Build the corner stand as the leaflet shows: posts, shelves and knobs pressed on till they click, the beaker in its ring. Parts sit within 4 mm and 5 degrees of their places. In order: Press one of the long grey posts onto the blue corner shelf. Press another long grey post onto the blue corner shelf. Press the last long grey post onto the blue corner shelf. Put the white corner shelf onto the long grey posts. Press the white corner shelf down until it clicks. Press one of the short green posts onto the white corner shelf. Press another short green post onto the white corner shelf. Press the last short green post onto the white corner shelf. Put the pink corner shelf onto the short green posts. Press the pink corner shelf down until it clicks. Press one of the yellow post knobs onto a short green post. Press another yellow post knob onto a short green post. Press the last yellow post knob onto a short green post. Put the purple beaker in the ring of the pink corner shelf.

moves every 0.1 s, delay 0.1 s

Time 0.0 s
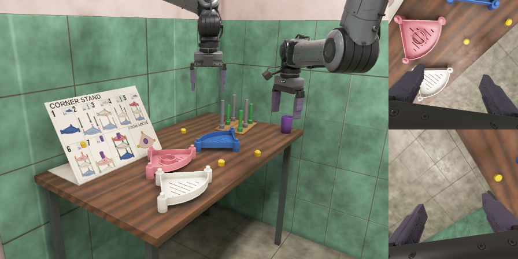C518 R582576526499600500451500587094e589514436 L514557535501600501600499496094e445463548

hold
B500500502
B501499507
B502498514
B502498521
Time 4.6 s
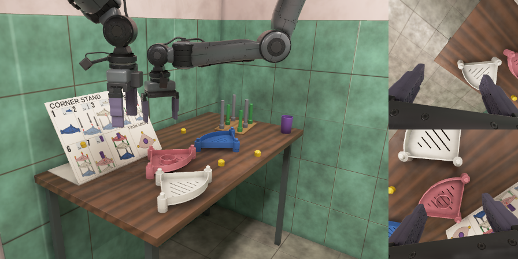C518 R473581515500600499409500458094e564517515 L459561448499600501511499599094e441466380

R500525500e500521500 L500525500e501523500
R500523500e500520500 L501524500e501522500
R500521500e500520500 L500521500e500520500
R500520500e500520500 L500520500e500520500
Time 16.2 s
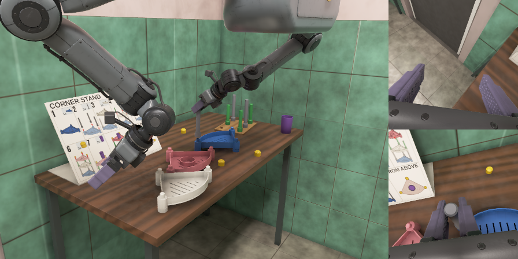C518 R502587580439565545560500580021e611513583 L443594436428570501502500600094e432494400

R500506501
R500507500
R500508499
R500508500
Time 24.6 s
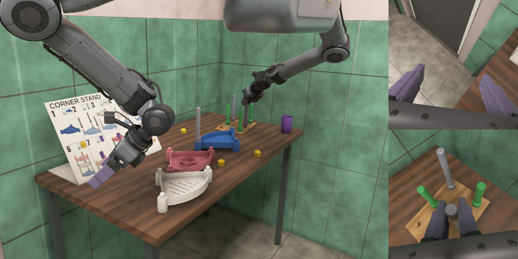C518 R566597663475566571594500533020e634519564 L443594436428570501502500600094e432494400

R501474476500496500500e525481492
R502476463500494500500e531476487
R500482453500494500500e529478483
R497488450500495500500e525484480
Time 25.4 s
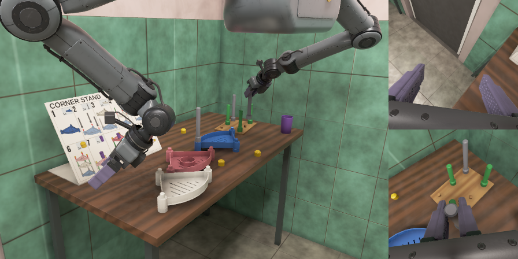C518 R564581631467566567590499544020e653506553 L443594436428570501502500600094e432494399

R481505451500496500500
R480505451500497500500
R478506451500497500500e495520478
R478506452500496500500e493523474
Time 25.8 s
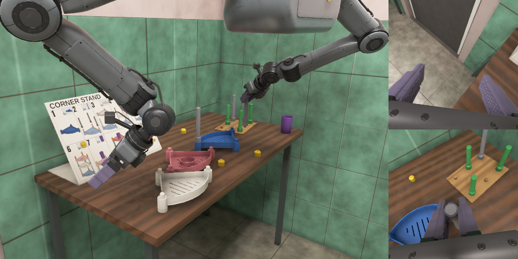C518 R556583609463566565587500549020e654510545 L443594436428570501502500600094e432494400

R479507454500497500500
R481507457500497500500
R484505466
R489503478
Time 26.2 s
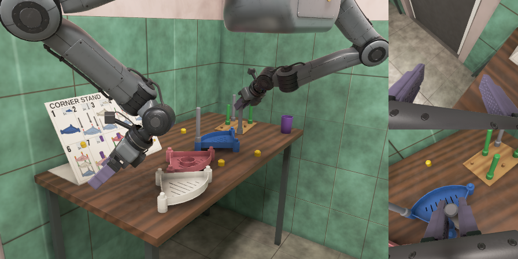C518 R548586588460567563585500553020e651520534 L443594436428570501502500600094e432494400

R494501489500499500500
hold
hold
hold
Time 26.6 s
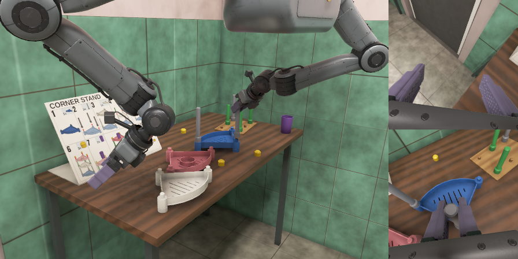C518 R545587582459566563584500554020e648524529 L443594436428570501502500600094e432494400

R501504500500500501500
R501507500
R501508500
R500508501
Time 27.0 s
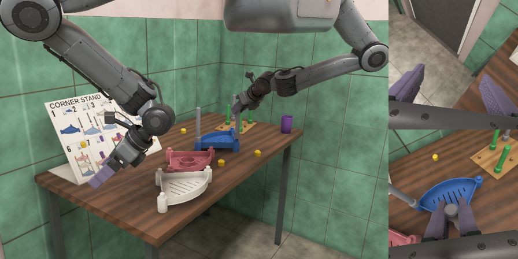C518 R545588582459566563584500555020e648524529 L443594436428570501502500600094e432494400

R500509501
R500509500
R500508499
R500507500
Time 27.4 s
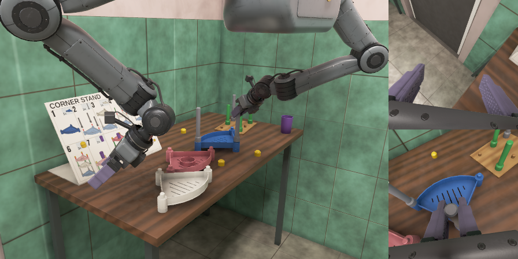C518 R545592582459566563584500555020e648525529 L443594436428570501502500600094e432494400

R501510499500500500500
R501511498
R501507498
R501502498
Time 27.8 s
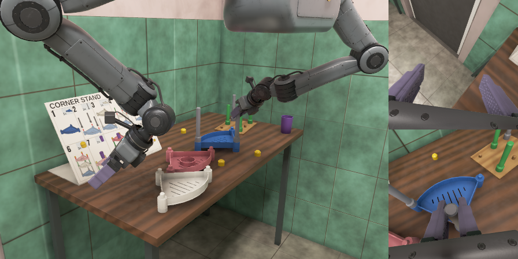C518 R545592582458564564584501555020e647525528 L443594436428570501502500600094e432494400

R501501498
hold
hold
R501501500500500499528
hold
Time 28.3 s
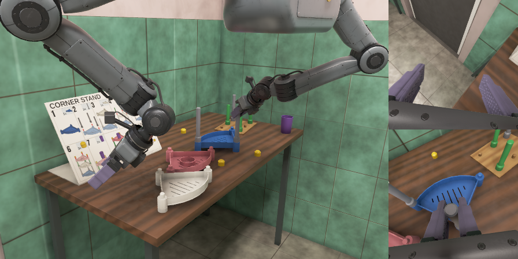C518 R545592582459565563584500554020e647525529 L443594436428570501502500600094e432494400

hold
hold
R500500500500500500500
hold
R500497501
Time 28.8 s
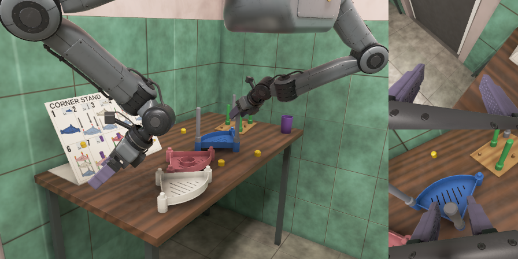C518 R545593582459566563584500555048e647525529 L443594436428570501502500600094e432494400

R500483501
R500467501500501500500
R500455503500502500500
R499449506500502500500
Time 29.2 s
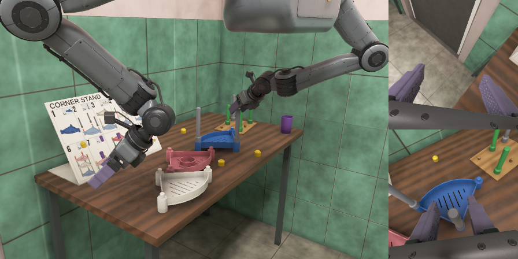C518 R545585582459566563584500554048e649523530 L443594436428570501502500600094e432494400

R499447511501502500500
R499449516501502500500e501497510
R498458523500502500500
R497468529500502500500
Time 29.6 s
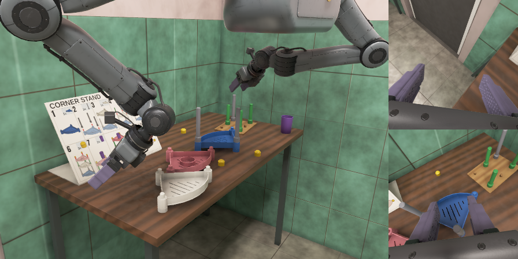C518 R545562586461565565586500551048e651520533 L443594436428570501502500600094e432494400

R497477533501502500500
R497490534501502500500e504473534
R497500534e499480530
R497506539500502501500e492498518
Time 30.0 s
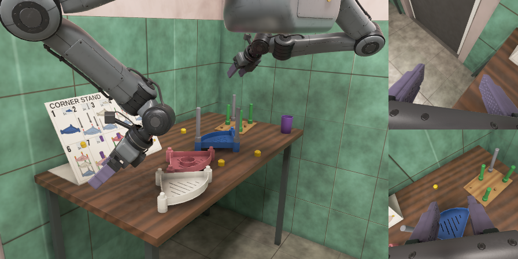C518 R543552600463565567587499549048e652510549 L443594436428570501502500600094e432494400

R498516543
R496523546500501500500
R497526548500502500500
R498526548
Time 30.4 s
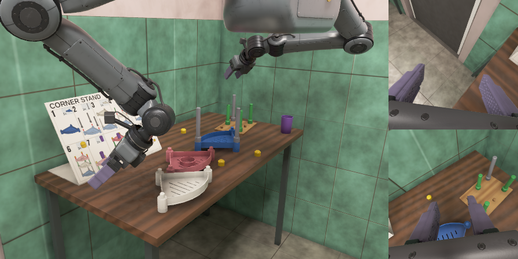C518 R541558619464564568588500547048e647512557 L443594436428570501502500600094e432494400

R499526547500501500500
R501525548500501500500e479513511
R504524549500502500500
R507522548
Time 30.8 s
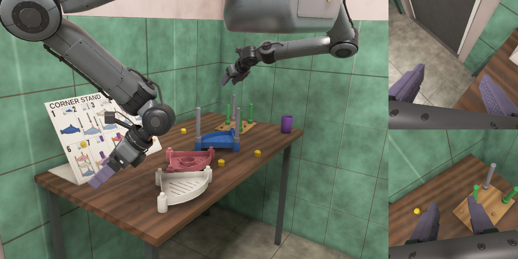C518 R541569641466564569590500544048e638517563 L443594436428570501502500600094e432494400

R511519549501501500500
R516516549501502500500
R521513548e483502511
R524512547501501500500e482502511
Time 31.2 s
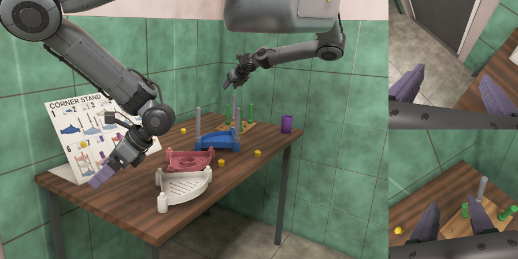C518 R545578663468564570591500542048e629519569 L443594436428570501502500600094e432494400

R524515545501502500500
R519518539500502500500
R510520528
R503518515501501500500
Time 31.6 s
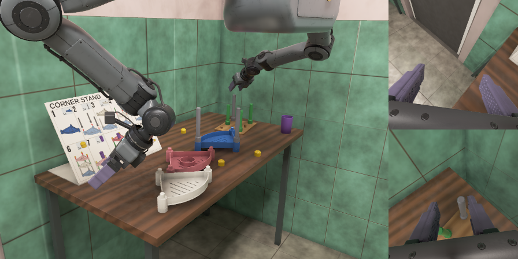C518 R554584683470564571592500539048e619519574 L443594436428570501502500600094e432494400

R500510505
hold
hold
hold
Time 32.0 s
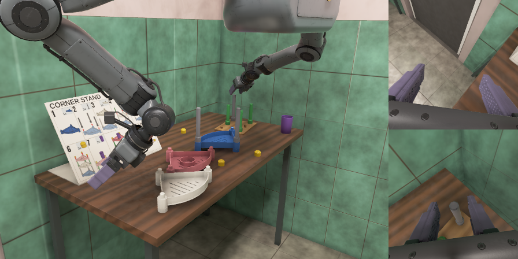C518 R555589687470563572592500538048e614521576 L443594436428570501502500600094e432494400

R498510504
R496519508
R495521509
R496520508
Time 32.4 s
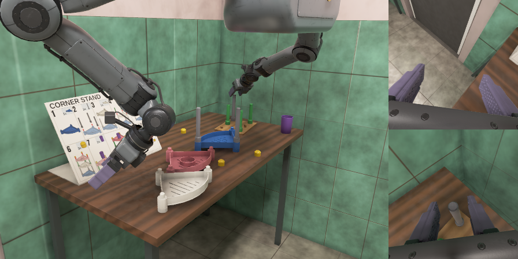C518 R554593689470563572592500539048e609522577 L443594436428570501502500600094e432494400

R497517507
R497513505
R499507503500500499500
hold
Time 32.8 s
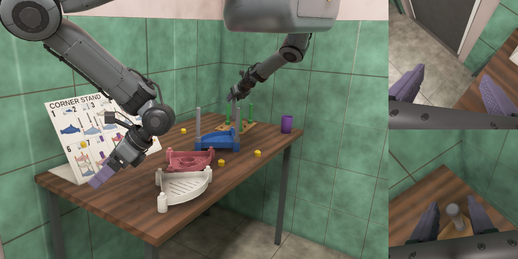C518 R552601692470563572592500539048e598522579 L443594436428570501502500600094e432494400

R501500500500500500500
R500500500500500500460
R500500500500500500460
R500500500500500500460
